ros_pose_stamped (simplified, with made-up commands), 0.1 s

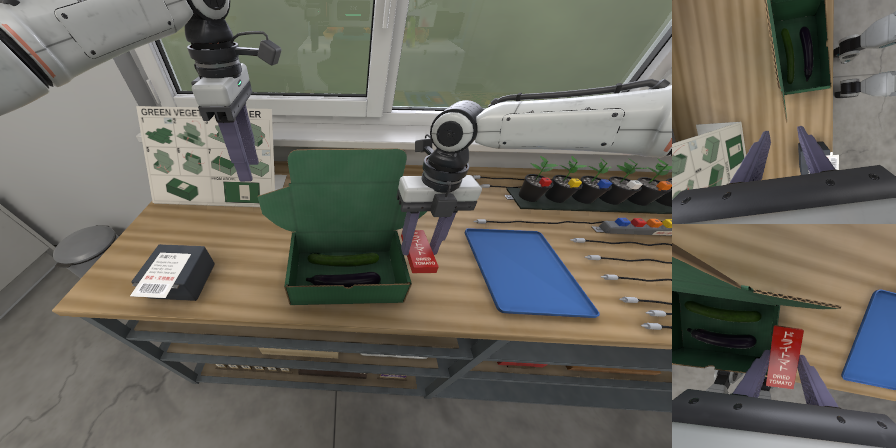R 490 -182 130, -6 -1 -100, 1 -100 1, 50. L 584 177 273, 0 0 -100, -100 -2 0, 50. Base. Head 0 45. Camera 151 0 542, 71 0 -71, 0 -100 0
right_pose: {position: {x: 0.4896, y: -0.1819, z: 0.1299}, orientation: {x: 0.999, y: 0.007, z: -0.031, w: 0.006}}
right_gripper: {position: 0.0502}
left_pose: {position: {x: 0.5837, y: 0.1770, z: 0.2728}, orientation: {x: -0.715, y: 0.699, z: 0.000, w: 0.000}}
left_gripper: {position: 0.0501}
base: {forward: 0.0000, left: 0.0000, turn_left: 0.000}
head: {pan: -0.001, tilt: 0.787}

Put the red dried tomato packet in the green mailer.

right_pose: {position: {x: 0.4926, y: -0.1149, z: 0.1299}, orientation: {x: 1.000, y: 0.010, z: -0.030, w: 0.002}}
right_gripper: {position: 0.0482}
left_pose: {position: {x: 0.5837, y: 0.1771, z: 0.2728}, orientation: {x: -0.715, y: 0.699, z: 0.000, w: 0.000}}
base: {forward: -0.0001, left: 0.0000, turn_left: 0.000}
head: {pan: 0.001, tilt: 0.787}
